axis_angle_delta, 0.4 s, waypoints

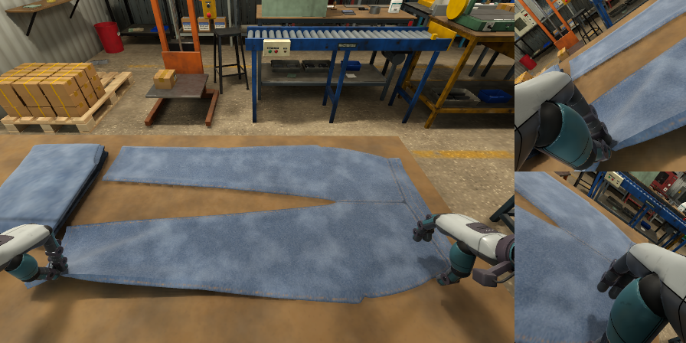R 504 -401 64, 7 0 -100, 100 0 7, 80, tips 21 8 153, 30 108 155, 6 108 154. L 475 440 70, 9 0 -100, -100 0 -9, 0, tips 21 -46 154, 30 -61 154, 11 -60 154. Base. Head 0 43. Camera 221 0 591, 73 0 -68, 0 -100 0

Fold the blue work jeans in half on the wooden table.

right position: 0.7 0.4 -0.6; rotation: -0.03 0.90 -0.43 1.1; gripper: 8.0; thumb: 0.0 0.0 0.0; index: 0.0 0.1 0.0; middle: 0.0 0.0 0.0
left position: 0.0 0.0 0.0; thumb: 0.5 -4.1 -1.9; index: -0.1 2.5 -1.2; middle: -0.3 1.2 -0.7
